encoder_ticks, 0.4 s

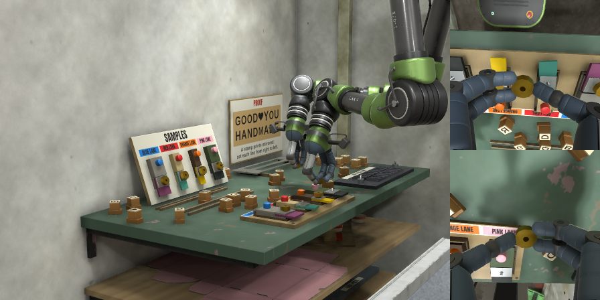R joints -20 4 92 36 -90 99, 456 -23 80, 2 -6 -100, 22 -97 6, 17, tips 0 -18 129, 12 16 130, -12 16 130. L joints -32 -21 116 -34 -111 -69, 292 148 80, 0 -6 -100, 6 100 -6, 17, tips 0 17 129, 12 -18 131, -12 -17 131. Torso joints 816. Base. Camera -468 1648 435, 57 -81 -16, -82 -58 -1
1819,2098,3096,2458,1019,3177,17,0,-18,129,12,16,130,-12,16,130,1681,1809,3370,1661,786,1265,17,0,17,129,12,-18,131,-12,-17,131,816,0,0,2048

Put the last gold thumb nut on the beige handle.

1685,1998,3189,2443,780,2843,2,0,-13,127,12,11,128,-12,11,128,1835,1864,3293,1677,773,1322,2,0,11,127,12,-13,128,-12,-12,128,816,0,0,2048
